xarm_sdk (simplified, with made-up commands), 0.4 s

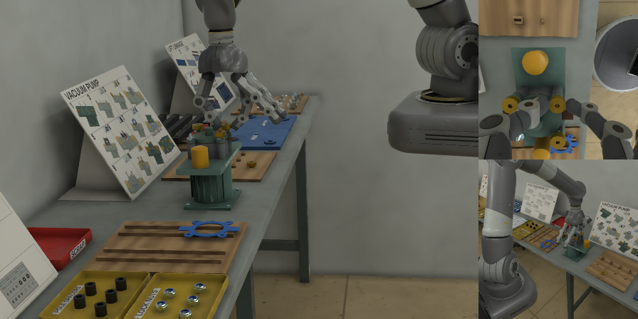R 538 123 184, 0 0 -100, -99 -17 0, 23, tips 0 -26 176, 30 124 158, 0 21 178, -30 122 159. Base. Camera -160 1557 541, 41 -87 -27, -91 -41 -6
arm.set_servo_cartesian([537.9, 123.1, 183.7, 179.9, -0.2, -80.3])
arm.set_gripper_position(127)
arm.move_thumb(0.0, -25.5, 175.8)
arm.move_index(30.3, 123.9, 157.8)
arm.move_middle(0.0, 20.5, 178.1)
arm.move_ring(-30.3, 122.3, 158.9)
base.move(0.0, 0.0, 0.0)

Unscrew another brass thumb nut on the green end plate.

arm.set_servo_cartesian([537.9, 122.2, 183.4, 179.9, -0.2, -52.8])
arm.set_gripper_position(40)
arm.move_thumb(0.0, -21.1, 174.8)
arm.move_index(30.3, 113.2, 165.9)
arm.move_middle(0.0, 16.5, 176.5)
arm.move_ring(-30.3, 111.5, 167.1)
base.move(0.1, 0.0, 0.0)
